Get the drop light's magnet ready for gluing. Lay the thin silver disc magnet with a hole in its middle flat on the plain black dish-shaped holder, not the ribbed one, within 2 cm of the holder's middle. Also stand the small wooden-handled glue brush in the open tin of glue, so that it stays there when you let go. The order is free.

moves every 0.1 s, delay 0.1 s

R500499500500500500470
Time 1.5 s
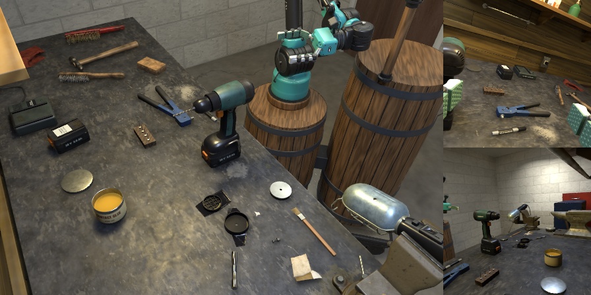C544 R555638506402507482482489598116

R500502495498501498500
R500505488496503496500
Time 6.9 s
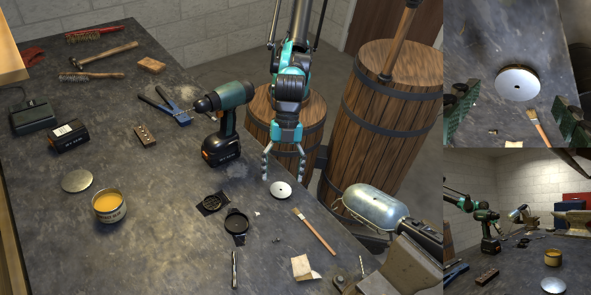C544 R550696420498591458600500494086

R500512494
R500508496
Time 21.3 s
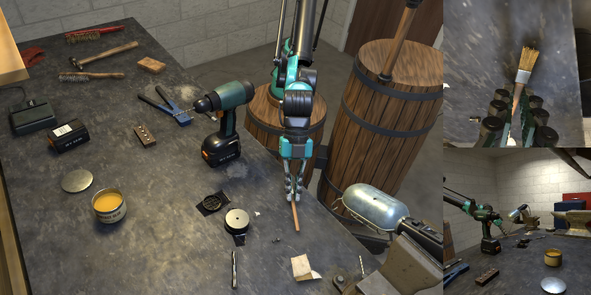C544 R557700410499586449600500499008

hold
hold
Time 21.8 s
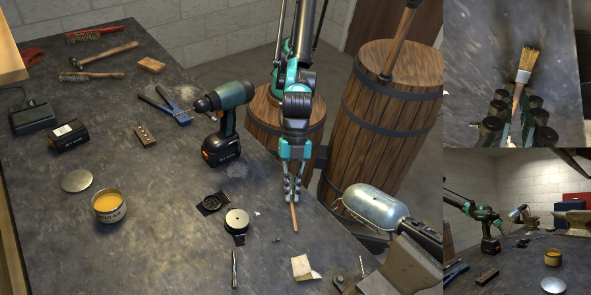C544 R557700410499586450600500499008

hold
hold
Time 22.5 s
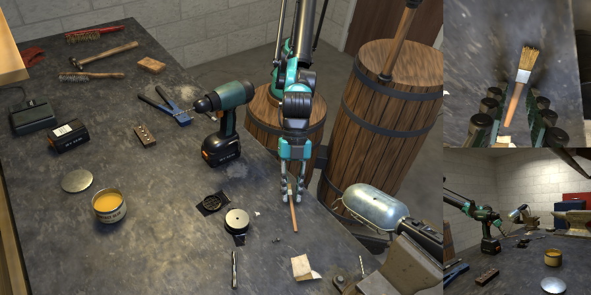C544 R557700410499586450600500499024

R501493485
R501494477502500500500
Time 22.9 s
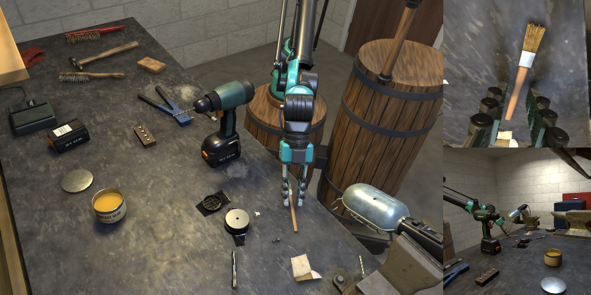C544 R557699403500588452600500499024

R500501474501500500500
R501503482501500500500
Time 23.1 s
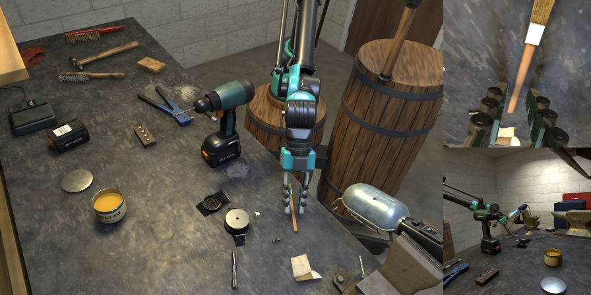C544 R557699396500589454600500499024

R500503489501500500500
R500502495
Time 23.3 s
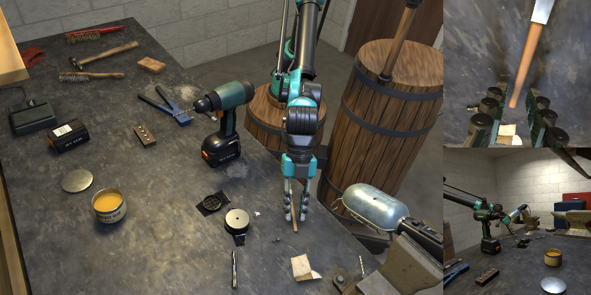C544 R557700393500589455600500499024

hold
hold
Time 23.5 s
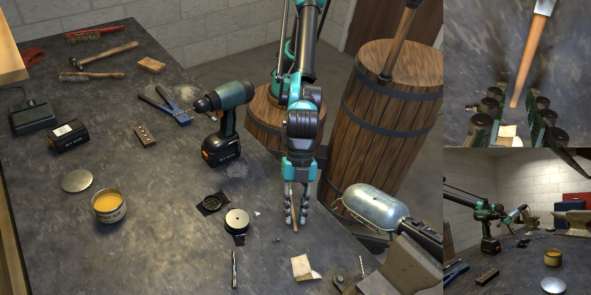C544 R557701392500589455600500499024

R501498501500500500476
hold
hold
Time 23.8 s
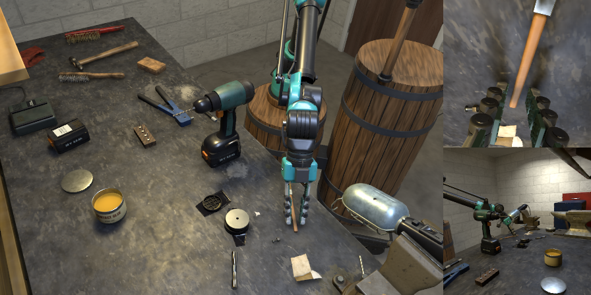C544 R557701392500589455600500499024

hold
hold
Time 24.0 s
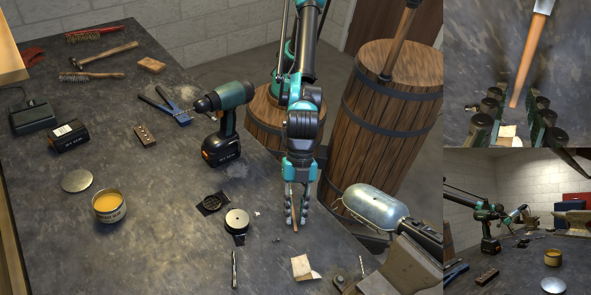C544 R557701392500589455600500499015

hold
hold
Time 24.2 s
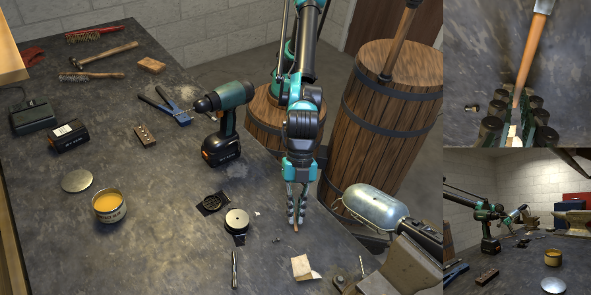C544 R557701392500589455600500499009

hold
hold
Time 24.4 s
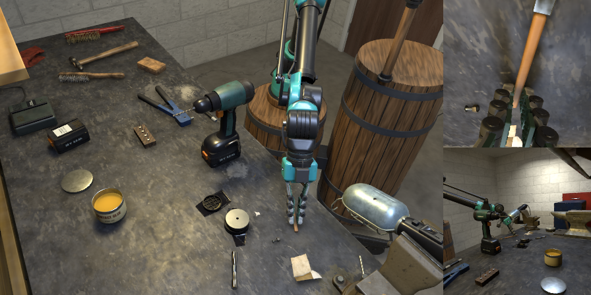C544 R557701392500589455600500499009

hold
R497487502
R491475503
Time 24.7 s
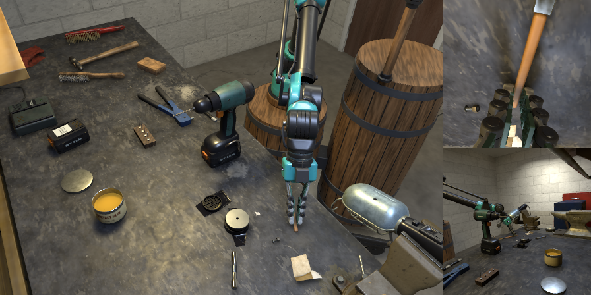C544 R557701392500589455600500499009

R478467502
R466465500
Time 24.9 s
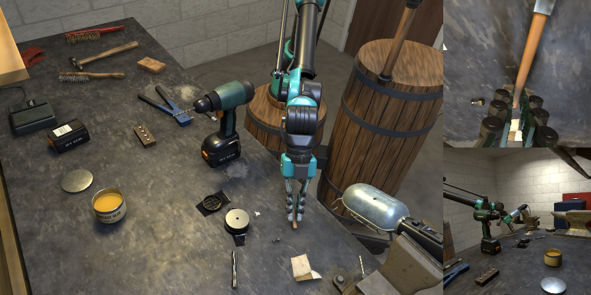C544 R554694392500589455600500499009

R457468498
R452472496
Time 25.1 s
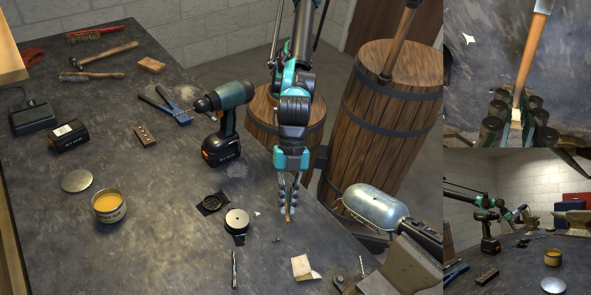C544 R546687392500589455600499499009

R448477495
R448479495
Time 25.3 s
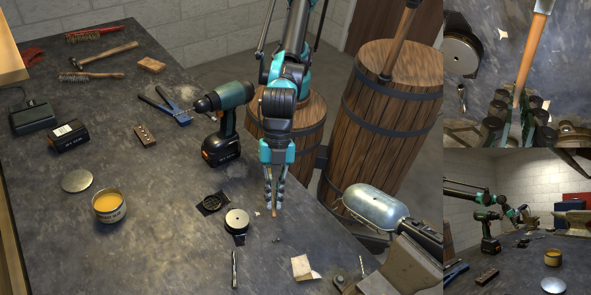C544 R538683391500589455600499499009

R447481494497500501500
R447482494495500501500
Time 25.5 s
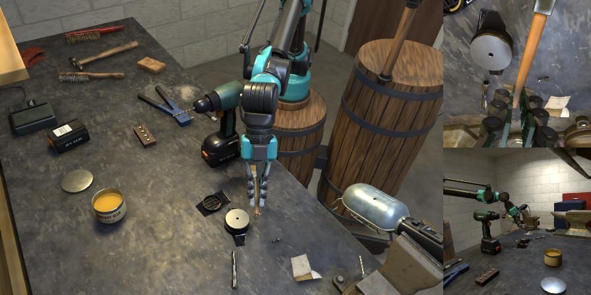C544 R523678390500589455600499499009

R447483494492500501500
R447483493488500500500
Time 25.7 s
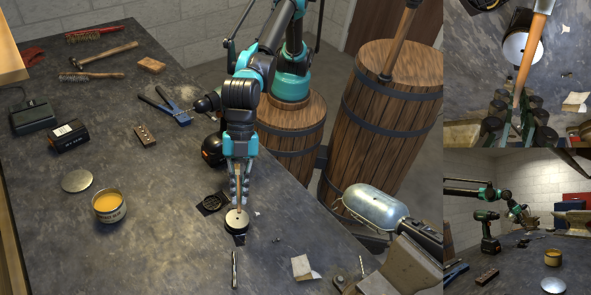C544 R512674388500587452600499499009

R447484493486500500500
R447484493485500500500
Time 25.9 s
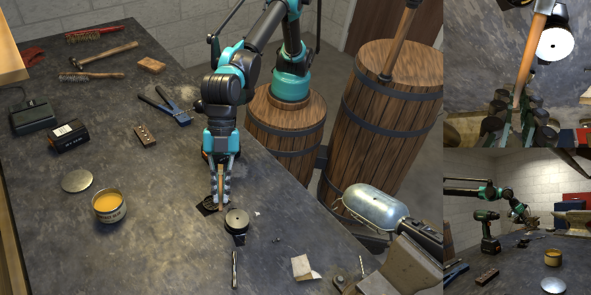C544 R500671386501583444600499500009

R447484493485500500500
R446485493484499500500
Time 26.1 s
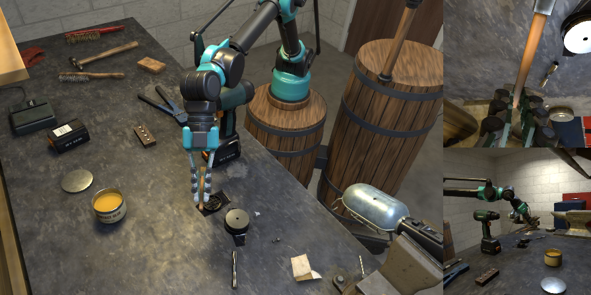C544 R492668385501578437600499500009

R447485493483499500500
R447486493483500500500
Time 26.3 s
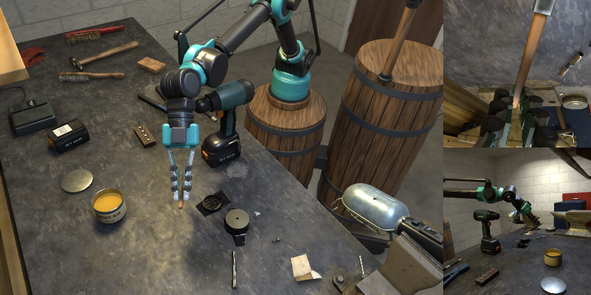C544 R480666384501571429600499501009

R446486493484500501500
R446487493484500501500
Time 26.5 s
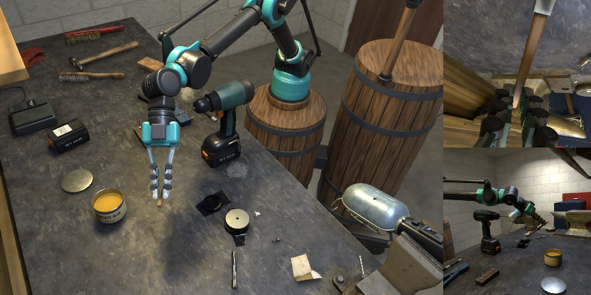C544 R468663382502562421600499501009

R447488493484500500500
R448490493486500500500
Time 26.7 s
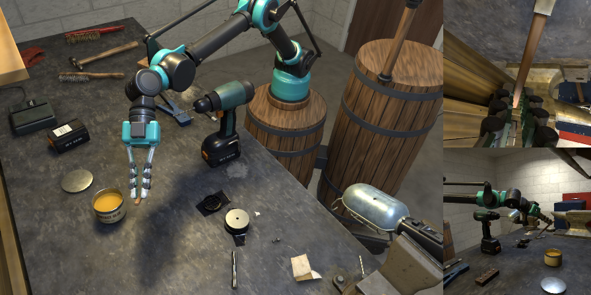C544 R456660380502553415600500502009

R453493493488500500500
R461497494490500500500
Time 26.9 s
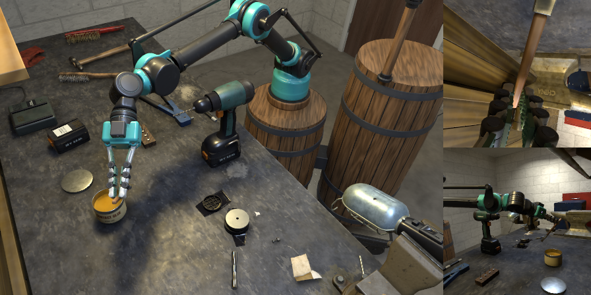C544 R442658378502542409600500502009

R474502496493500500500
R485506499496500500500
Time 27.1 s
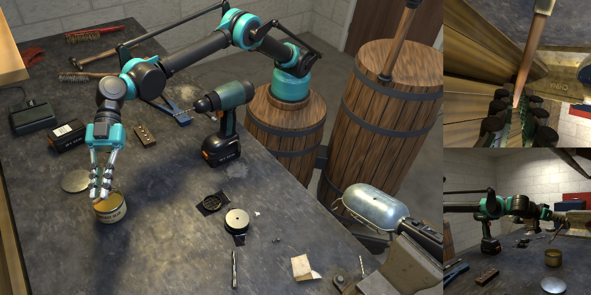C544 R434658377502536407600500502009

R495504500498500500500
hold
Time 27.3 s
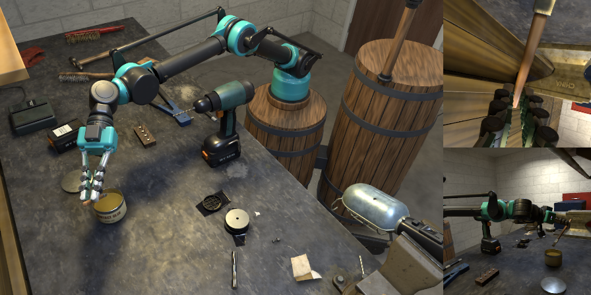C544 R431660377502534406600500502009

hold
R501498500
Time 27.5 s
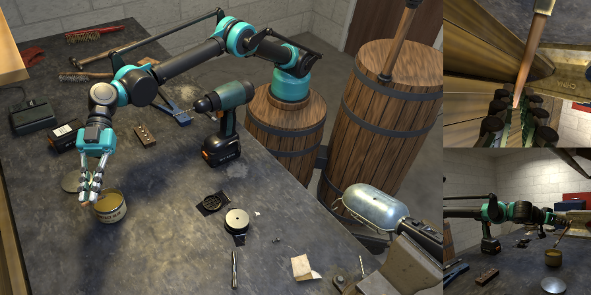C544 R431660377502533406600500502009

hold
R501504503
